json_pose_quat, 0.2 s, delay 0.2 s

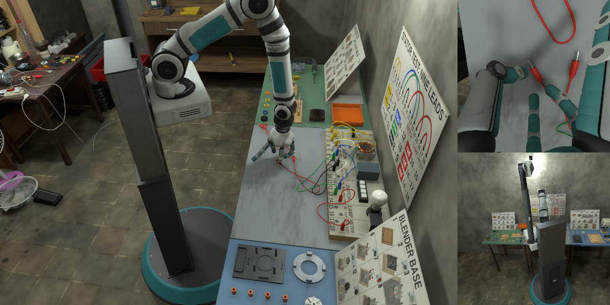R 429 -99 52, -4 12 -99, 33 -94 -12, 37, tips 0 -26 147, 110 -36 131, 16 21 146, -15 21 146, -106 -35 135. Base. Camera -13 -1097 1017, 17 74 -66, 96 -28 -7
{"arm": {"position": [0.429, -0.099, 0.052], "rotation": [0.061, -0.984, -0.168, 0.009], "gripper": 0.037, "thumb": [0.000, -0.026, 0.147], "index": [0.110, -0.036, 0.131], "middle": [0.016, 0.021, 0.146], "ring": [-0.015, 0.021, 0.146], "little": [-0.106, -0.035, 0.135]}, "base": [0.000, 0.000, 0.000]}

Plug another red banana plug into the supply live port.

{"arm": {"position": [0.432, -0.098, 0.027], "rotation": [0.065, -0.989, -0.129, 0.011], "index": [0.114, -0.037, 0.128], "middle": [0.015, 0.021, 0.146], "little": [-0.110, -0.036, 0.131]}}
